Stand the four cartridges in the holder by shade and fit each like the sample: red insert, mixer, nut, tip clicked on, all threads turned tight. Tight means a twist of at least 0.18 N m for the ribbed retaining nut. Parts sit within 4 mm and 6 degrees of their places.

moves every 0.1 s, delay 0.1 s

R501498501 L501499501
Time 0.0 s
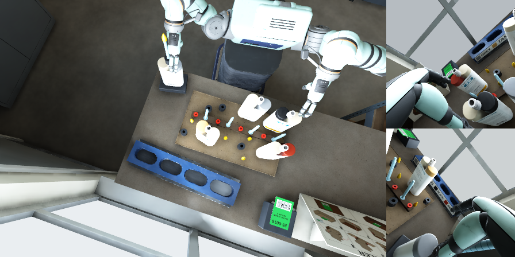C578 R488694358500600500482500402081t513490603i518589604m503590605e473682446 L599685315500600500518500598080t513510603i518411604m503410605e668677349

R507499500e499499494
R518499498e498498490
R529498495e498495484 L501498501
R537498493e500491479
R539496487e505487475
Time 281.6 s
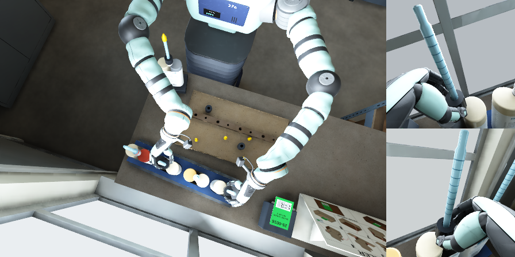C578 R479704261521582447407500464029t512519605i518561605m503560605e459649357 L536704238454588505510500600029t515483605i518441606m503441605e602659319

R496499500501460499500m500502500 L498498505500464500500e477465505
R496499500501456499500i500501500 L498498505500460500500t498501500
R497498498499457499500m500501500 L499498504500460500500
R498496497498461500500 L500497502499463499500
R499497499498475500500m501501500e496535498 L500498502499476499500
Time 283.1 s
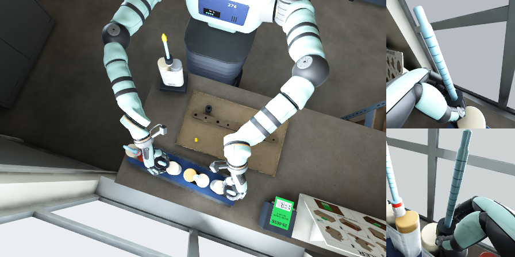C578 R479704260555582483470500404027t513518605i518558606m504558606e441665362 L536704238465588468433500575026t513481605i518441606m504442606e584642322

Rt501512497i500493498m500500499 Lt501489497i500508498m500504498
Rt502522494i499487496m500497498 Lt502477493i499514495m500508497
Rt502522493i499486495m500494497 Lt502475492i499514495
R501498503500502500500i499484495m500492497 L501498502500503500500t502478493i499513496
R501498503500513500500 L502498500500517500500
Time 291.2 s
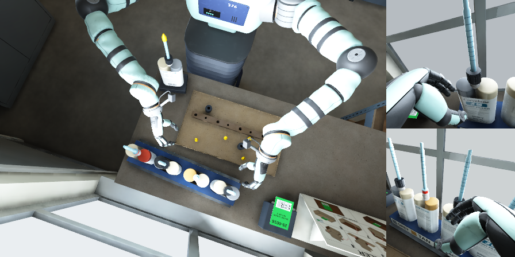C578 R490700290561578489478504403039t513514604i518565606m503566605e425649377 L551707254451587489479500598039t513487604i517435605m503435605e620643330

R523517529500478496500 L516526526500506502500
R522520528500477496500 L516526526500506502500
R521524526500477496500 L515526525500505502500
R520529524501476495500 L515527525500505503500
R519535522501475495500 L514528525500506503500
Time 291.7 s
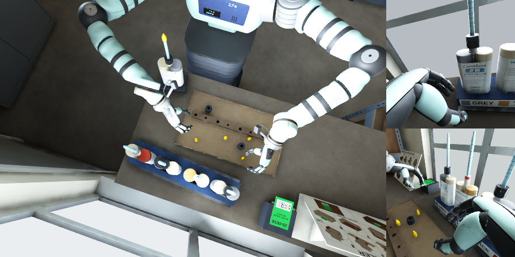C578 R502712305565574517520504402039t513514604i518565606m503566605e422669377 L559722268447585494489500599039t513487604i517435605m503435605e633651335

R518541521500474495500 L513528524500506502500
R516545519500475495500 L513528524500505502500
R515546517500477496500 L511528523500504502500
R515544516500481497500 L508526520500503501500
R515540516500484498500 L504524517500503501500
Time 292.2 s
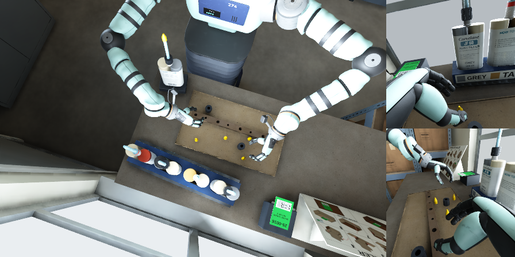C578 R510736316557568546562501421039t513514604i518565606m503566605e432697374 L566738280444583499498500600039t513487604i517435605m503435605e642663340

R513530515499489499500 L500519511
R510520512499494499500e511512498 L497513506e496510496
R505510507500497500500 L496506504
L498501502
R500498502500500500500
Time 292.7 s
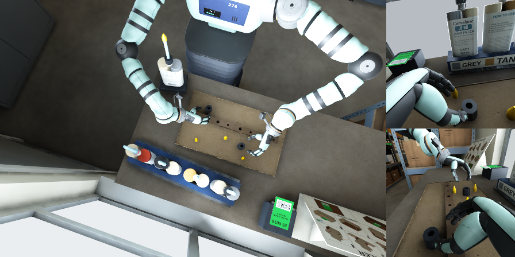C578 R516748322551567554573500432039t513514604i518565606m503566605e437703373 L566746284443582500500500600039t513487604i517435605m503435605e642668340

hold
R500499502 L499499501
R503504506 L495505502
R507508511 L490512502500501500500
R509510512 L488515501
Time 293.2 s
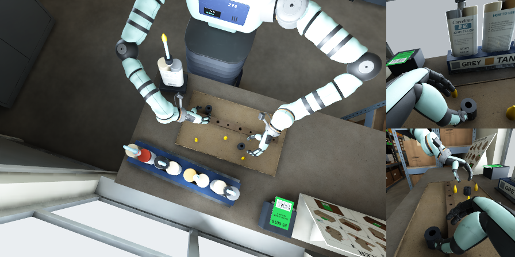C578 R517750324551567554573500431039t513514604i518565606m503566605e437705374 L564748284443582500500500600039t513487604i517435605m503435605e641670338

R509511512 L489514501
R508509510 L491510502
R506506507 L493507502
L496504502
R500500503
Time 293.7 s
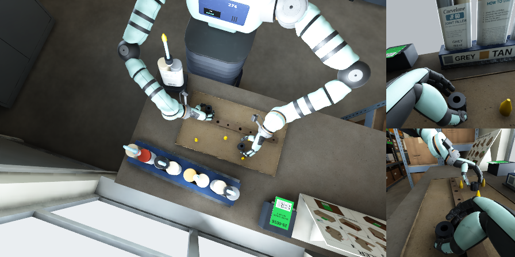C578 R521755328551567554573500431039t513514604i518565606m503566605e438708375 L560755284443582501501500600039t513487604i517435605m503435605e638676336

hold
R500498501
hold
hold
R499498501 L499498500
R499498500
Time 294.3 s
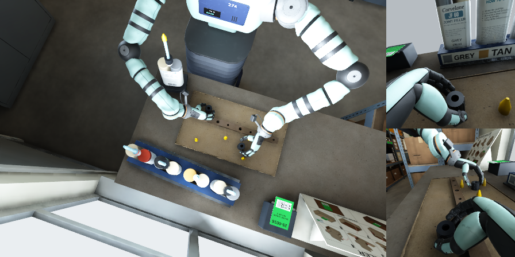C578 R521755328551567554573500431039t513514604i518565606m503566605e438708375 L560755284443582500501500600039t513487604i517435605m503435605e638676336

hold
L500498501
hold
hold
R500499503t500505500i500494500m500495500 Lt500494500i500504501m501505500
L499498502500499500500
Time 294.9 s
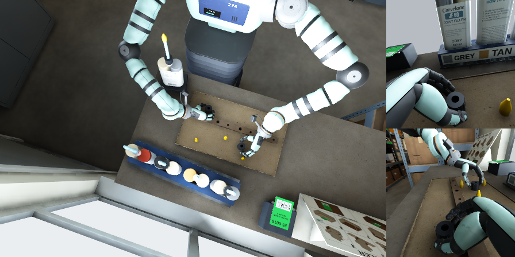C578 R521755328551567554573500431039t513514604i518565606m503565605e438708375 L560755284443582501501500600039t513487604i517435605m503435605e638676336

Rt500505500i500494500m500495500 Li500505500m500505500
Rt500504500i500494500m500495500 Lt500496500i500506500m500505500
Rt500504500i500494500m500495500 Lt500496500i500506500m500505500
Rt500499500i500499500m500495500 Lt500501500i500506500m500506500
Rt500504499i500497499m500499499 Lt500497499i500503499m500501499
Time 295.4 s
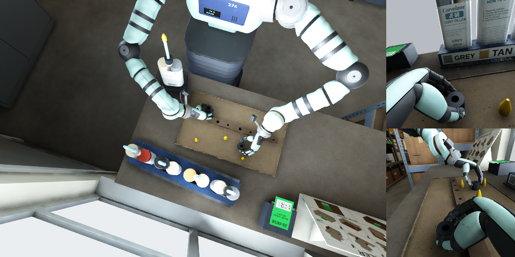C578 R521755328551567554573500431027t513518605i518557606m503558606e438708375 L559755284443582500500500600027t513482605i517442606m504442606e638676336

R500498502t501510498i499494498m500499499 L500498501t501490498i500504498m500501499
R500492502t501516496i499491497m500498498 L500494501t501483497i500506498m500502499
R499484501m500496499 L499489501t501485497i500508498m500503499
R498476500500501500500t501510498i500494498m501498499 L498486501t501486497i500510498m500505499
R497469500500503500500 L498484500m500506498
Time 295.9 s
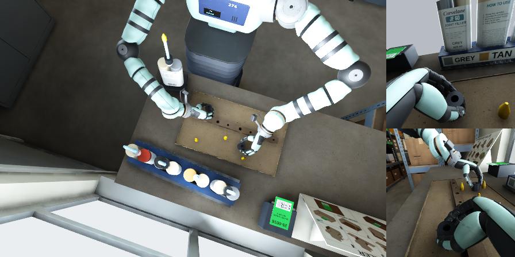C578 R521751328551567554573500431025t513520604i517556605m503558605e437706375 L559752284443582500500500600024t513480604i518442605m503442605e638675336

R495460499500506500500e483474498 L495480498500499500500
R494451498500507500500t500510498i500492498m500497499 L491474495500497500500m500505498e494483495
R492446497500508500500t500512497i499491498m500496499 L488469493500495500500e490480493
R490445496500510499500t501513497 L486465491500495500500e489479493
R489446495500511499500 L485464491500494500500e488480493
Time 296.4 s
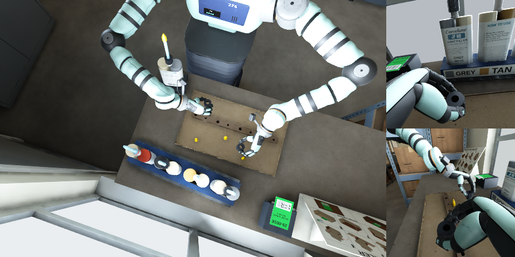C578 R518724326559567545561500421025t512520604i518556605m504558605e426686375 L554738280443582497494500600024t513480605i518443606m503443605e635664334

R488446494500511500500i500491498 L484464490500493500500
R487447493500511500500 L484463489499493500500
R485448491500512499500 L484463490499492500500
R483448490500513499500t501511498i499492498 L483463490500492500500
R482449489500513500500t501509498i499494498m500497499 L483464490500492500500
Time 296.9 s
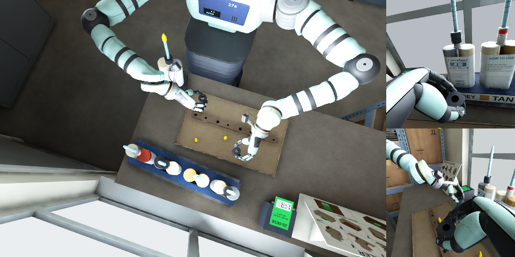C578 R510695320568567531542500409025t513519604i518556605m504558605e419666380 L546718274444582488480500598024t513480605i518443606m503443605e629655331

R479451487500514500500e498482505 L483465489500491500500e479482493
R476454484500514500500e497470511 L483464489500491500500
R471458481500514500500t501510498i500493499e499464512 L482464489499491499500
R468461479500514500500e499475510 L483464489499491499500
R466467477500514500500e501485507 L483464489500491500500
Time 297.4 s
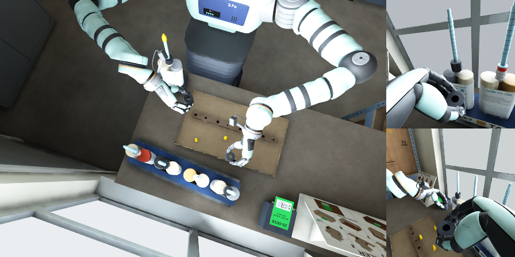C578 R496671309573567512516500401025t513519604i518556606m504558605e417649387 L537699267447582479464500593024t513480605i518443606m503443605e617645328

R463474474499514500500t501511498e502491502 L483465489500491500500
R461478472499514500500t501512497i499492497e502493501 L483464488499492500500
R459484471500513500500t501514497i499491497m500496499e504497496 L483466488499492500500
R458486470500513500500 L482465488499492500500
R458489470500512501500 L482465489500492500500
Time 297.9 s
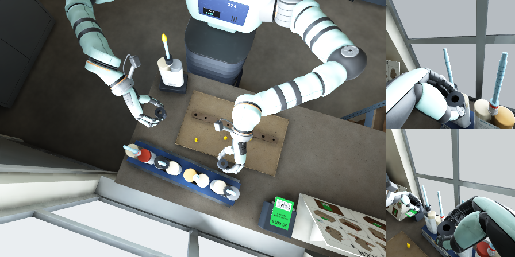C578 R474660292574566494491500400025t513519604i517556605m503558605e418646387 L527681259451582471449500586024t513480605i518443606m503443605e603637326

R459491470499512501500 L482464489500493500500
R459491470499511500500 L483466488499493500500
R460490470500510500500 L483467488499494500500
R462491471500509501500 L483469488499495501500
R470495476499507501500 L486476490499496500500
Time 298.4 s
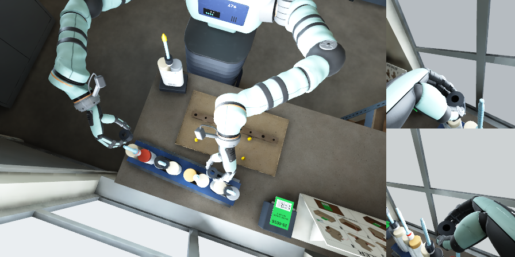C578 R451655275572567480473501404025t513519604i517556605m503558605e425647377 L517663251454582466439500580024t513480605i518443606m503443605e586633326

R479502483499505501500 L490483492499497500500
R488511491500504501500 L493492495
R496516497 L496499498499499500500
R500511500499501500500t501511497i500493498m500497499
R501504501499501500500t500509498i500494499m500498500
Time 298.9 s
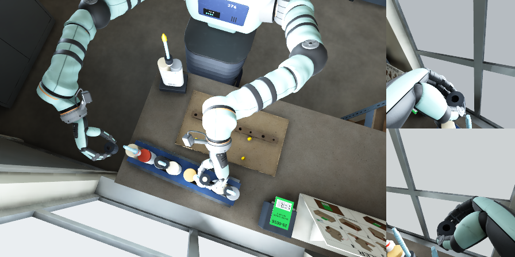C578 R444660269570567476467500406025t513519604i518556605m503558605e428650374 L513660248456582464437500577024t513480605i518443606m503443605e578633327

hold
hold
L502499501
hold
R502499502 L502499501
R503499502 L503499501
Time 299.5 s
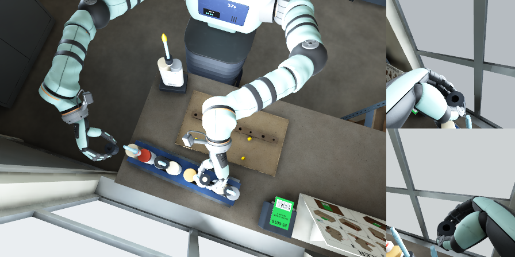C578 R445660269570567475467500406026t512519604i518557606m503558605e428650374 L513660248456582463437501577024t513480605i518443606m503443605e579633327

hold
L502499502
R502498502 L501499502
hold
R505498503500500501500 L498499502
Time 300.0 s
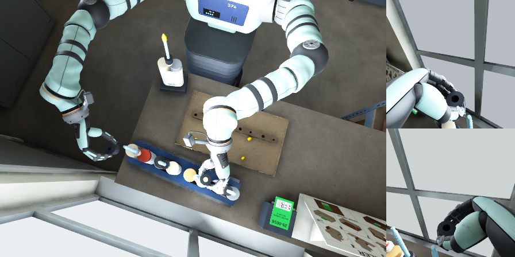C578 R445661269570567475467500406026t512519604i518557606m503558605e428650374 L514660248456582463437501577024t513480605i518443606m503443605e579633327

R512499506501500503500e500493502 L493500503501500500500
R516499507501500504500 L489500504502500499500
R516498507501500504500 L488499505
R513500506 L491501504501500499500
R507502503500500501500 L497503502
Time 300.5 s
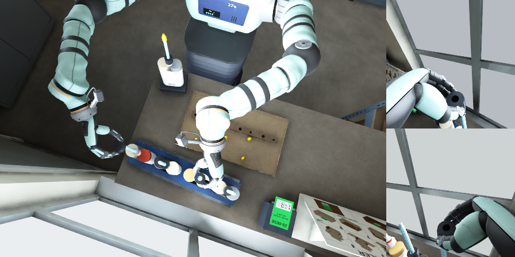C578 R451661271566571476467499406026t512519604i518557606m503558605e426647377 L509661249457583465437500578024t513480605i518443606m503443605e573634327

R503504501 L500504501
R502505501 L502505501
R501506502 L502507502
R501509502 L502510502
R501513502 L501513502
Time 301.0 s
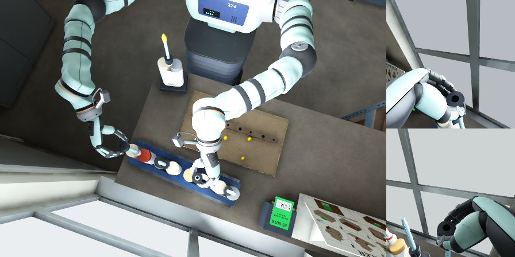C578 R452664271566571476467499406026t512519604i518557606m503558605e425648377 L508664249457584466437500577024t513480605i518443606m503443605e573635327

R501517501 L501517501
R502521501t502509498m500497499 L501521501
R502525501 L502525501e501510496
R501528502 L502528501t501486496i499510497m501504499e499510496
R501530502 L502529501
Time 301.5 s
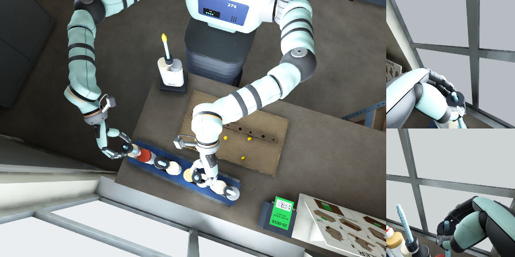C578 R452675271566571476467499406025t513519604i518557606m503558605e423653378 L508675249457584465437500577024t513480605i518443606m503443605e575639325

R501529501 L501529502
R502526501e501511496 L501527502
R502522502e501510496 L501523501
R501517502 L502517501
R501512502 L502511502
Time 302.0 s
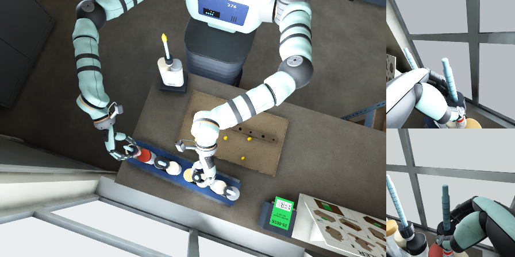C578 R452692271566571476467499406025t513519604i518557606m503558605e421660378 L508692249457584465437500578024t513480604i517443605m504443605e575645322

L501504502
hold
Rt499509498i500493498
hold
hold
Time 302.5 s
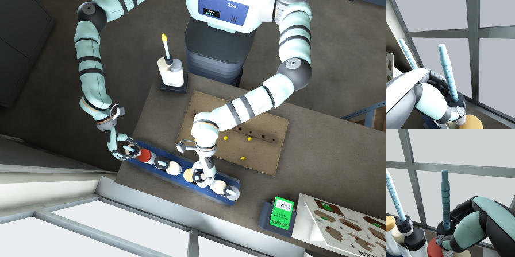C578 R452694271566571476467499406025t513519604i518556606m503558605e421661378 L508695249457584466437500577024t513480604i517443605m504443605e575646322

hold
L501498501
hold
hold
R501500501 L501499501502500499500
R500502500 L501501500503500497500
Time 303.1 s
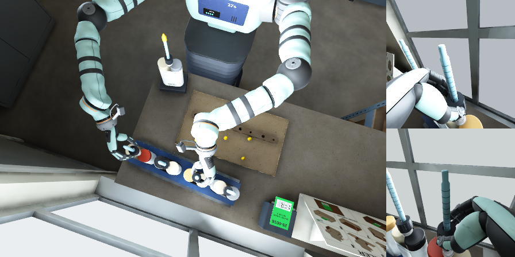C578 R452694271566571476467499406025t512519604i518556605m503558605e421661378 L508694249457584466437499578024t513480604i517443605m504443605e575646322

R500504500t502509498 L501504500
R501505501 L501505501
R501506501 L502506501
R501507502500500501500 L502507501
R501506502 L501507502
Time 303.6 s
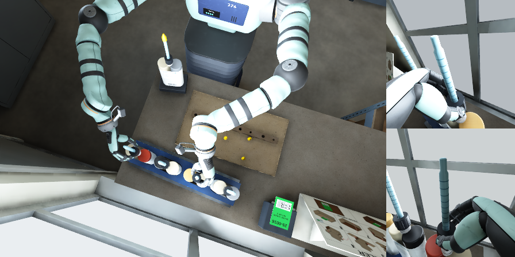C578 R452698271566571476467499406025t513519604i518556605m503558605e421663377 L508698249460586468437499577024t513480604i517443605m504443605e573648322

R501504501 L501505502
hold
hold
R502499502
hold
R502499501500501500500t500511498i499493498m500497499 L501498501500501500500t502483496i499511497
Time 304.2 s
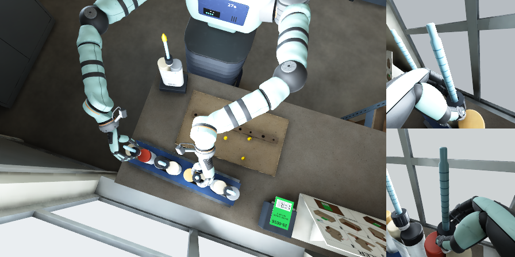C578 R452700271566571476467499406025t513519604i518556605m503558605e421664377 L508700249460586468437499577024t513480604i517443605m504443605e573649322

R502499502500509500500t501515497i499491498m500496499 L502498501500507500500t502481495i499513496m500506498
R502499502500516500500t501517496i499489497m500495498 L502498501500514500500
R502499503500519501500t501519495i499488496m500494498 L503498500500518500500t502481494i500513496
R502500504501520501500 L503498499500519500500
R503500504501522500500e508487496 L502499499500520500500
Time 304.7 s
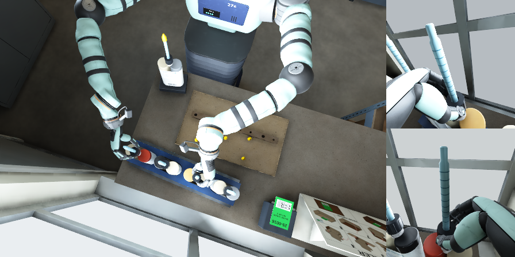C578 R452700271558572461446499416024t513520604i518556605m503557605e424648378 L508700249454586477455500589024t513480604i517443605m504443605e581651320

R503500504500523500500 L501499500501521501500e515505498
R501499503499524500500 L501498500500521500500
R502499502499524500500 L501498499500521500500
R503499502500522500500 L502498500500519501500
R502499502500520500500 L502498500500517501500
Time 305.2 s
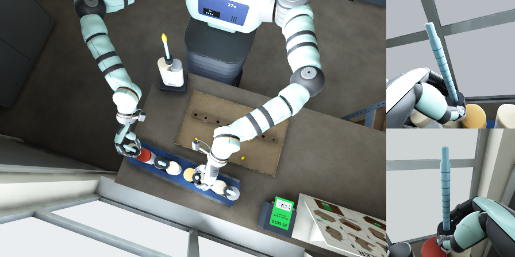C578 R452700272537571441416499446024t513520604i518556605m503557605e427649375 L508700249449586497492499600024t514480604i517443605m504443605e589654319

R503499502500519500500 L501498500500516500500
R503499502500518500500 L501498500500516500500t500481494
R505499501500517500500e508527486 L501498501500516500500
R507498501500517500500e501566486 L501498501500516500500
R504498501499519499500e510589485 L500498500500517500500
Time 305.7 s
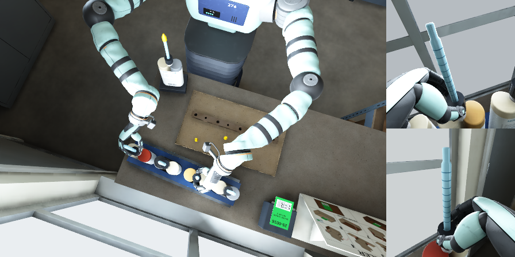C578 R453700271517571432403498474024t512520604i518556605m503558605e431653370 L508700249450586511519499598024t513480604i517443605m504443605e590660318

R499499502499520499500e527588485 L500498500500517500500
R497500503500520500500e542572486 L501498501500517500500
R498501504500518500500e544548488 L502498502499515500500
R500501504500511500500e528523493 L502499503499509501500
hold
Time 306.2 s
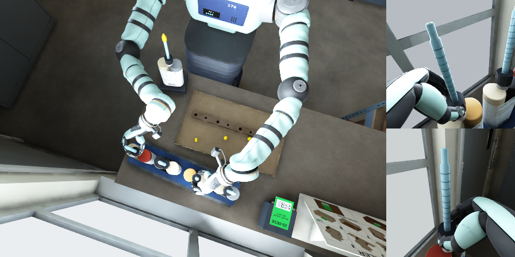C578 R452700271493571430400499510024t511520604i518556605m502558605e447693363 L508700248456586526550499587024t513480604i517443605m504443605e581667318

hold
Rt503514496i500490497m501495498
Rt503512497i500492498m501496499 L501498502
Rt502511498 Lt500483495i500512496
Rt500505499i499496499m500498499 Lt500492499i500505499m500502500
